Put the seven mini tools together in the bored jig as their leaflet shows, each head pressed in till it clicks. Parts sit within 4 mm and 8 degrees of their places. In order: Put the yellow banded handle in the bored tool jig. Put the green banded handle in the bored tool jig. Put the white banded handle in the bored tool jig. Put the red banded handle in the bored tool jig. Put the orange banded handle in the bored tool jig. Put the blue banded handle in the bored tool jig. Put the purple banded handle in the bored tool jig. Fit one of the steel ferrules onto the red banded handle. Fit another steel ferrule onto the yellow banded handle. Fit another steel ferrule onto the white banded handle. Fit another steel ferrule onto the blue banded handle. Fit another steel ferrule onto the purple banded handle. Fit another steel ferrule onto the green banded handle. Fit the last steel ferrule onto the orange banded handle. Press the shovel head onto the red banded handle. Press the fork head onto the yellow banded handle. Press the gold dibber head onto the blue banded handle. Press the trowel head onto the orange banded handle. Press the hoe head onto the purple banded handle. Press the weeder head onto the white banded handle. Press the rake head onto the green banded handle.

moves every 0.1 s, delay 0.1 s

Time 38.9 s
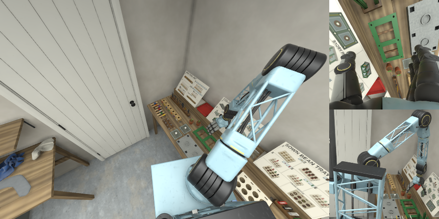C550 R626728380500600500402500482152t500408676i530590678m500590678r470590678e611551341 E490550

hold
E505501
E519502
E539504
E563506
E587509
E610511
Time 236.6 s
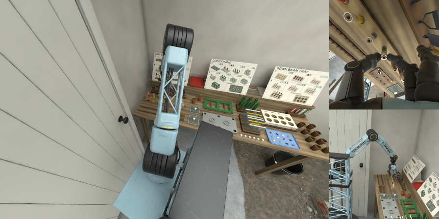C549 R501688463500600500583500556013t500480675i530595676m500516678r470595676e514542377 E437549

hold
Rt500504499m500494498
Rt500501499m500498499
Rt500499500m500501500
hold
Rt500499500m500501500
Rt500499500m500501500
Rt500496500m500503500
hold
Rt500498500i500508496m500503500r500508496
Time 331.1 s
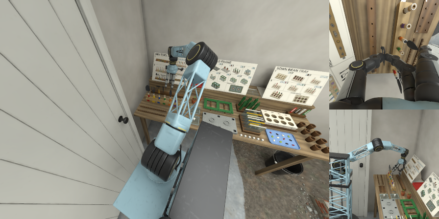C549 R519662481498600491473491404000t500490675i530602674m500508677r470603673e545562383 E437549

R524486442
R522493448
R515499464
R508502480
R503504492
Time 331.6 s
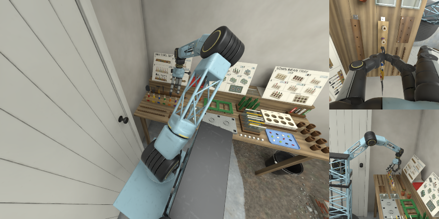C549 R529657456497600491473490404000t500490675i530602674m500508677r470603673e554543360 E437549

R502502496e497497499
R501501498e493496500
R500500499e493495500
R500500499e496497500
hold
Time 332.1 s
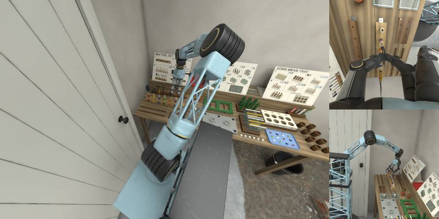C549 R531658454497599490473489404000t500490675i530602674m500508677r470603673e552541358 E437549

hold
hold
R501511500500500501500
R502521499499500503500
R502519499
R501510500
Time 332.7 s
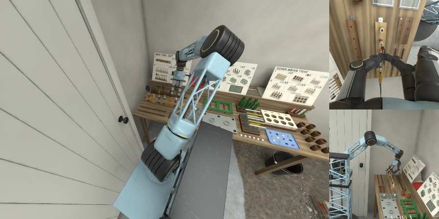C549 R531662454495599489474488404000t500490675i530602674m500508677r470603673e554543360 E437549

R499505499
R500507499
R501509500
R500509500
R499511500
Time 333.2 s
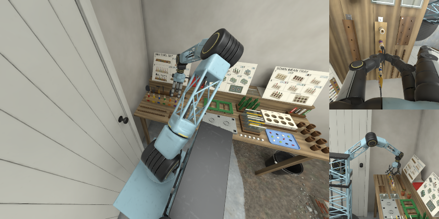C549 R531667454494599489474488404000t500490675i530602674m500508677r470603673e555545361 E437549

R500514500
R500514500
R500515499
R500513499
hold
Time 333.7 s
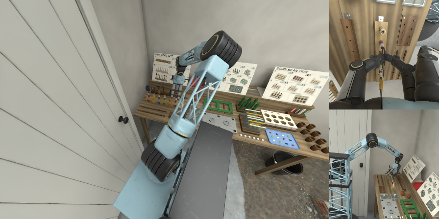C549 R531671455494599489474488404000t500491674i530602674m500509677r470603673e555547363 E437549

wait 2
R500504499
R500500499t500517492i500505497m500471485r500504498
R500499499t500506497i500502499m500490496r500501499
Rt500500499i500499500m500499500r500499500
Rt500500499i500499501m500500499r500499501
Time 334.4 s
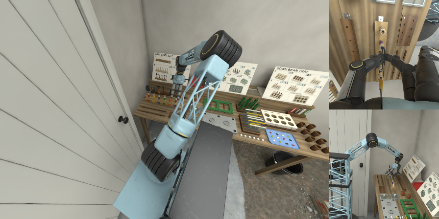C549 R531671454494599489474488404000t500490674i530604673m500509677r470605672e555546363 E437549

Rt500500499m500500499
Ri500497502m500500499
Rt500497500i500503498m500503500r500503498
Rt500491501i500510493m500507501r500509494
Rt500489501i500509494m500509501r500514490
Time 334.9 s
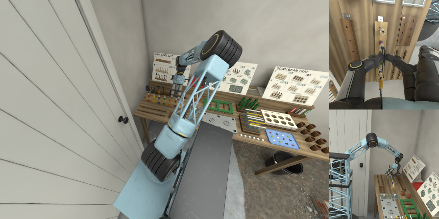C549 R531671454494599489474488404001t500488674i530602674m500512677r470604673e555546363 E437549

Rt500492501i500515489m500506501r500514489
Rt500496501i500512491m500502500r500510491
Ri500516487r500509492
R500499500r500509492
R500493500r500509492
